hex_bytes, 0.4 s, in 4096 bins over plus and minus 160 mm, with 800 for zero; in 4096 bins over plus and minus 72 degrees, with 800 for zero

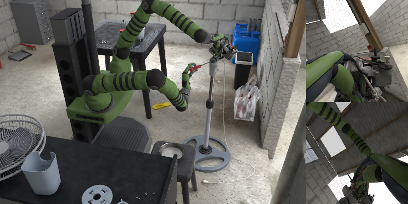R 237 864 1618, 60 -21 77, -30 -95 -3, 8, tips 7 35 146, 21 46 139, 7 69 144. L 419 773 1700, 38 88 29, -64 47 -61, 83, tips 15 8 144, 23 -95 143, 5 -86 143. Camera 1712, -2 56 83, 100 3 0

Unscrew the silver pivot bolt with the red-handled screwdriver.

81487B8277626D1CACFFF8008008008008008008008008008008008008008008006B2800800800800800800800800800
